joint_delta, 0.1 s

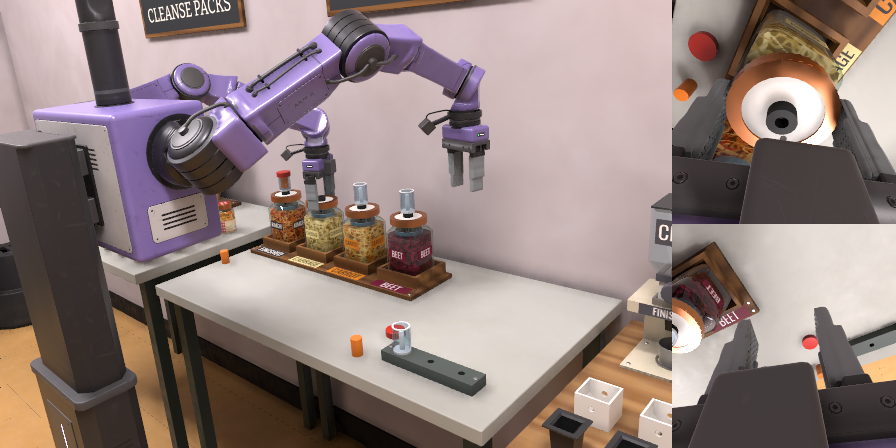R joints 128 27 19 65 -10 -82 44, 616 -360 262, 0 0 -100, -28 -96 0, 51. L joints 109 2 32 55 -15 -73 -24, 635 117 154, 0 0 -100, -95 -32 0, 88. Torso joints 800. Base. Camera -442 -1056 593, 66 69 -30, 70 -71 -9

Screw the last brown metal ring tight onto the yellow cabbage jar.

R499500500499500500500500 L495508517500482495421493 B500500500
